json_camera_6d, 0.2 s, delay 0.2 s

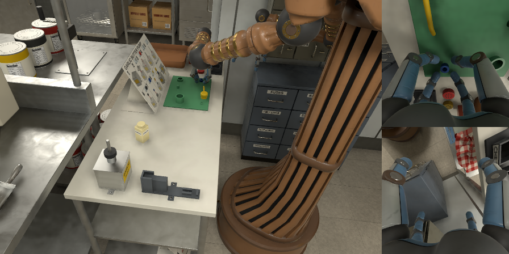R 380 -439 1801, -12 72 68, -24 -69 68, 195, tips 0 -110 179, 109 0 179, 0 109 179, -109 0 179. L 64 -299 1729, -4 76 65, -78 38 -49, 47, tips 0 33 178, 34 0 179, 0 -34 179, -33 0 179. Base. Camera 926, 4 -76 -65
{"right": {"position": [0.380, -0.439, 1.801], "rotation": [-0.962, 0.083, -0.259, -0.243, -0.688, 0.684], "gripper": 0.195, "thumb": [0.000, -0.110, 0.179], "index": [0.109, 0.000, 0.179], "middle": [0.000, 0.109, 0.179], "ring": [-0.109, 0.000, 0.179]}, "left": {"position": [0.064, -0.299, 1.729], "rotation": [0.619, 0.529, -0.580, -0.785, 0.381, -0.489], "gripper": 0.047, "thumb": [0.000, 0.033, 0.178], "index": [0.034, 0.000, 0.179], "middle": [0.000, -0.034, 0.179], "ring": [-0.033, 0.000, 0.179]}, "base": [0.000, 0.000, 0.000]}

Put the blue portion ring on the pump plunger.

{"right": {"position": [0.380, -0.439, 1.801], "rotation": [-0.962, 0.082, -0.259, -0.243, -0.688, 0.684], "gripper": 0.195, "thumb": [0.000, -0.110, 0.179], "index": [0.109, 0.000, 0.179], "middle": [0.000, 0.109, 0.179], "ring": [-0.109, 0.000, 0.179]}, "left": {"position": [0.064, -0.300, 1.729], "rotation": [0.619, 0.529, -0.581, -0.785, 0.380, -0.489], "gripper": 0.034, "thumb": [0.000, 0.026, 0.179], "index": [0.026, 0.000, 0.179], "middle": [0.000, -0.026, 0.179], "ring": [-0.027, 0.000, 0.179]}, "base": [0.000, 0.000, 0.000]}
